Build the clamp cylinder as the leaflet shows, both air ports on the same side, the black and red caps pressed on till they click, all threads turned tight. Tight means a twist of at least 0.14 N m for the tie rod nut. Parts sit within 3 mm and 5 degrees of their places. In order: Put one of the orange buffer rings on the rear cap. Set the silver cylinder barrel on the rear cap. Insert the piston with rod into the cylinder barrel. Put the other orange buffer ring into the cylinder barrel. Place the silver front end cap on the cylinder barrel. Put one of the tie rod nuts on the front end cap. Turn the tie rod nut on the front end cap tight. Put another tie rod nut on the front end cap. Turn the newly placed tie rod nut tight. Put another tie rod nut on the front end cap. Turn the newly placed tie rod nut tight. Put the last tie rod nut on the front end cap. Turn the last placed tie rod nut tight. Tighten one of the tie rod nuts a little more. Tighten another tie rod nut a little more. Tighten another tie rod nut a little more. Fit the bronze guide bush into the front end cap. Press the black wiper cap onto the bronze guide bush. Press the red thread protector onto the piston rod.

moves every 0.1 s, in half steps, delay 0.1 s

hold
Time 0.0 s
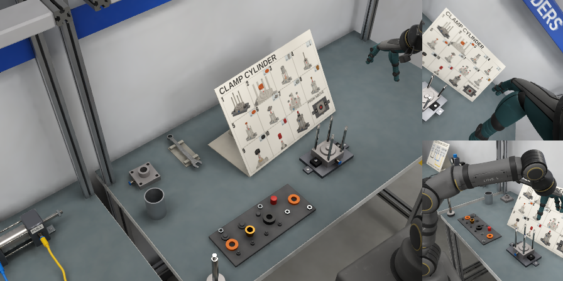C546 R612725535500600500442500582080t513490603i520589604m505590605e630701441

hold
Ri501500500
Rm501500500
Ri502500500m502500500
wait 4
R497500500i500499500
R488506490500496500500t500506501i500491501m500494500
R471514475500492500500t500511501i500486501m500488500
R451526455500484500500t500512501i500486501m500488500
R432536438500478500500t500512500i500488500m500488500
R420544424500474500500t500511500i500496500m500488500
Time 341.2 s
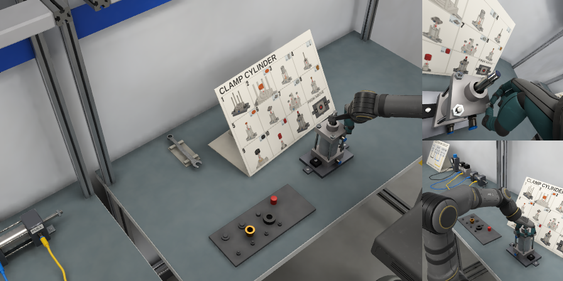C546 R592768519500600499510501600003t515527591i516548592m506538560e658699456

Rt501498500i499503500
Rt501497500i499505500
Rt500498499i501504499
Rt495499500i504502500
Rt491501500i508499500
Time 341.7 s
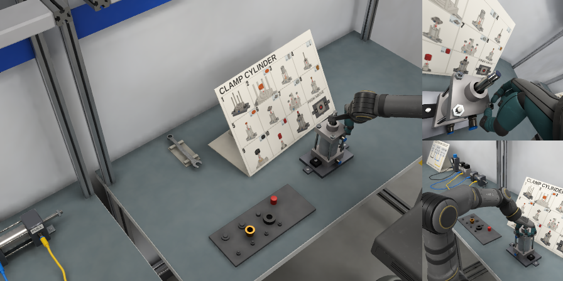C546 R592768519500600499510501600008t516524590i515552592m506538560e658699456

Rt490502500i508497500
Rt493503500i505496500
Rt499505500i501494499
Rt503507499i497493498
Rt505507499i496493498
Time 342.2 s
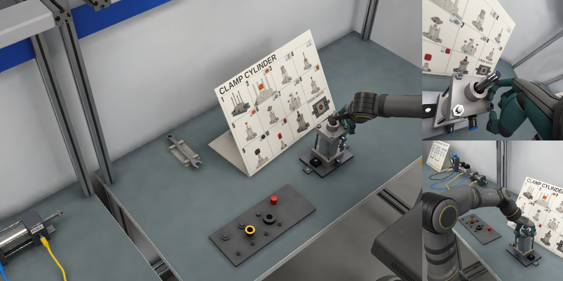C546 R592768519500600499510501600002t506528591i524547591m506538560e658699456

Rt505504499
Ri497496498
Rt505503498i496496497
Rt506503498
Rt506504498i496496497
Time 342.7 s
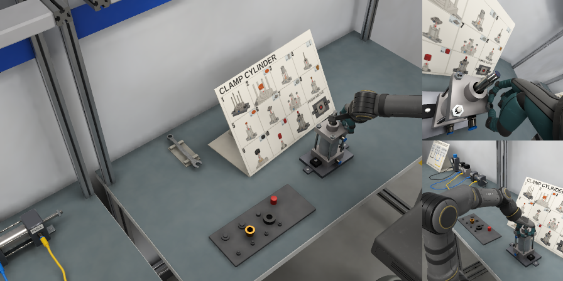C546 R592768519500600499510501600001t508528591i521547592m506538560e658699456

Rt506504498
Rt506505497i497496497
hold
Rt504505498
Rt502499500i499501500
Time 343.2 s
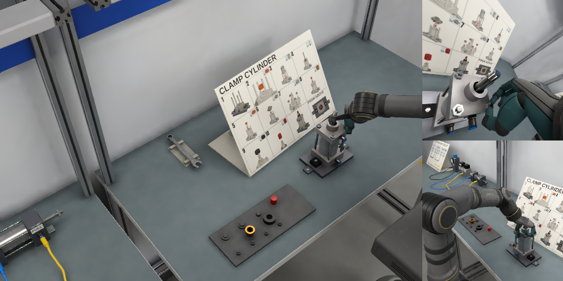C546 R592768519500600499510501600003t514527591i516548592m506538560e658699456

Rt502497500i500504500
Rt501497500
Rt497498500i502503500
Rt493500500i506500500
Rt490502500i509498500
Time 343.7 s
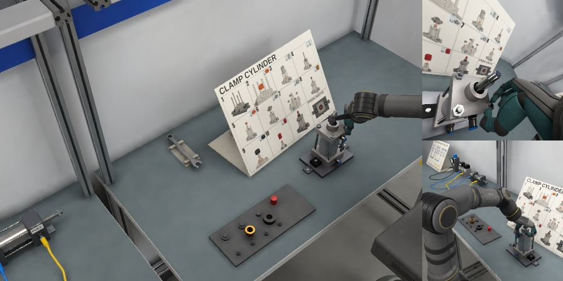C546 R592768519500600499510501600008t514524591i516552592m506538560e658699456

Rt492503500i507497500
Rt496504499i502496499
Rt502506499i498494498
Rt505507499i496492498
Rt505505499
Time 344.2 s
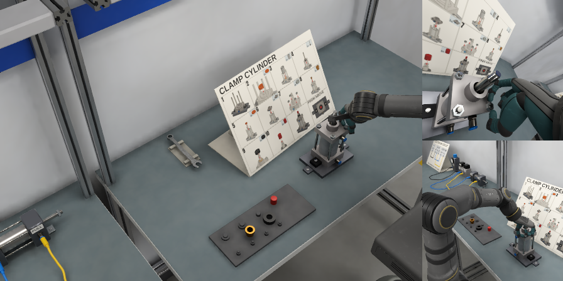C546 R592768519500600499510501600001t507528590i523547591m506538560e658699456

Ri497495498
R499502501t505504498
Rt506504498i496496497
Ri496496497
Rt507504498i495496497
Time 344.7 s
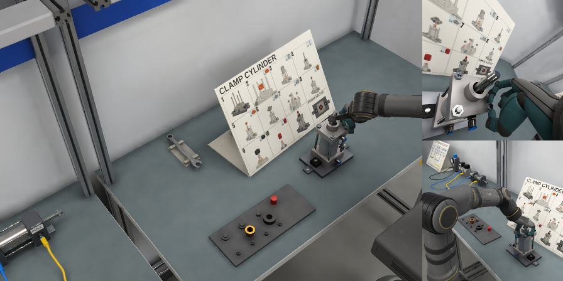C546 R592768519500600499510501600002t508528591i521547592m506538560e658699456

Rt507505498
Ri497495497
Rt505505498
Rt502500500i499500500
Rt502498499i499503499
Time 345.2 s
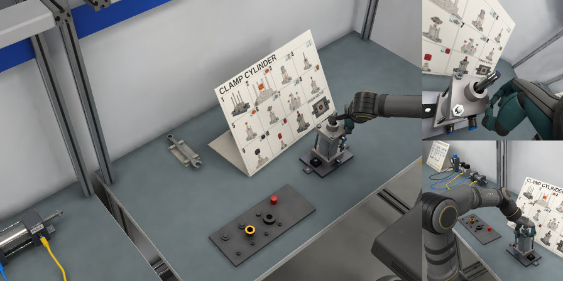C546 R592768519500600499510501600004t514526591i515548592m506538560e658699456

Rt502497499i500505499
Rt499498499i501504499
Rt495499500i505502500
Rt491501500i508498500
Rt491502500i508497500
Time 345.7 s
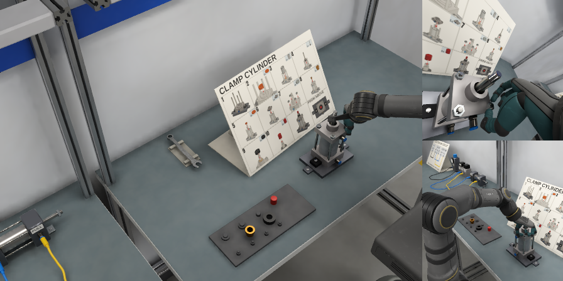C546 R591768519500600499510501600008t513524590i518553591m506538560e657699456

Rt494503500i504496500
Rt500505500i500494500
Rt504507499i497493499
Rt505507499i496493498
Rt505505499
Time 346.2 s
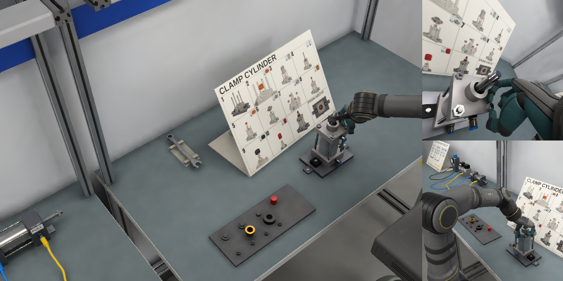C546 R592768519500600499510501600001t507528591i523546592m506538560e657699456

hold
Rt505504498i496496497
Rt506504498
Rt506504498i495496497
Rt507504498
hold
Rt506505498i499496498
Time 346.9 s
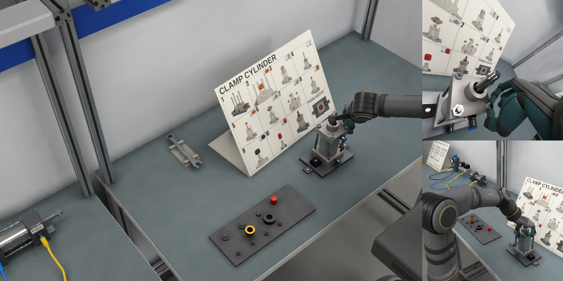C546 R592768519500600499510501600003t511527591i517547592m506538560e658699456

hold
Rt502499500i499502500
Rt502498500i499505500
Rt501497500
Rt496499500i503503500
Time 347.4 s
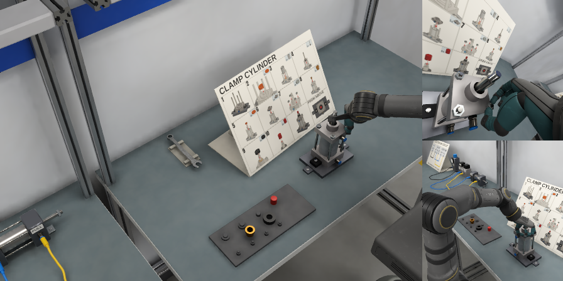C546 R592768519500600499510501600005t515525591i515550592m506538560e657699456

Rt492500500i507500500
R501500501t490502500i509497500
Rt493502499i506496499
Rt498504499i502495499
Rt502506499i497493498
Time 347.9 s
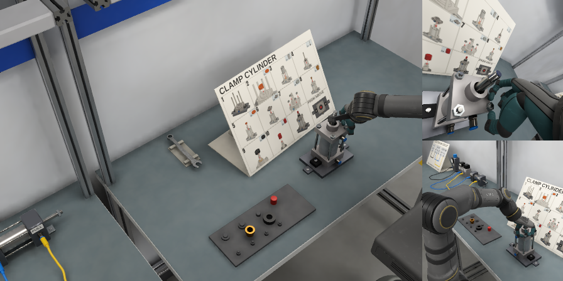C546 R592768519500600499510501600006t507525591i524550592m506538560e657699456

Rt505508499i496493498
Rt505505499
Ri497496498
hold
Rt505504498i496496497
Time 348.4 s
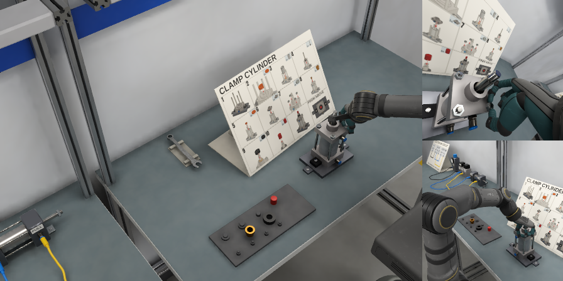C546 R592768519500600499510501600001t508529591i522546592m506538560e658699456

Rt506504498
Rt506504498i496496498
Rt506504498
Ri497495498
Rt504505497
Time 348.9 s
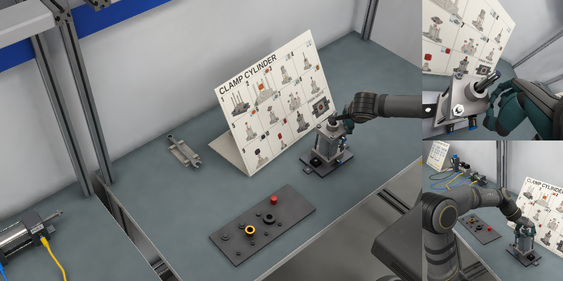C546 R592768519500600499510501600003t513527591i518548592m506538560e658699456

Rt502499499i499501499
Rt502498499i500504499
Rt501497500i500505499
Rt498498500i502503500
Rt493500500i505501500
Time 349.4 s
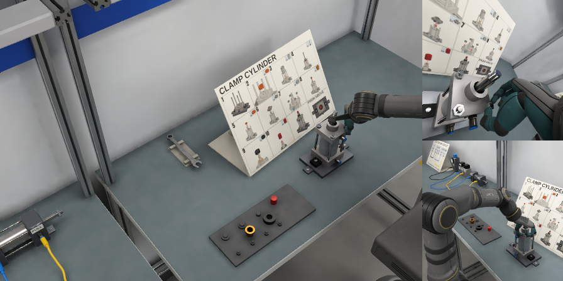C546 R592768519500600499510501600007t516525590i515551591m506538560e658699456

Rt490501500i508498500
Rt491502500i507497500
Rt496503500i504496500
Rt501506500i499494499
Rt504508499i496492498
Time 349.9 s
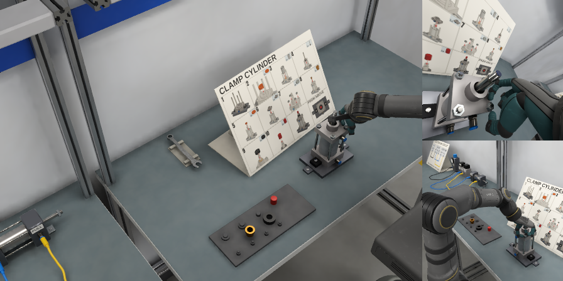C546 R592768519500600499510501600005t506525590i524550592m506538560e657699456

Rt505506499
hold
Rt505504499i496496498
Rt505504498
Rt506504498i496496497
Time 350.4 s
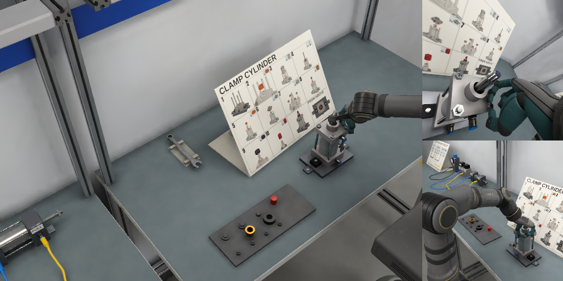C546 R592768519500600499510501600001t508528591i522546592m506538560e658699456

Rt506504497i497496497
Rt506505497i497495497
Rt505505497
Rt505505497
Rt503500499i499500499
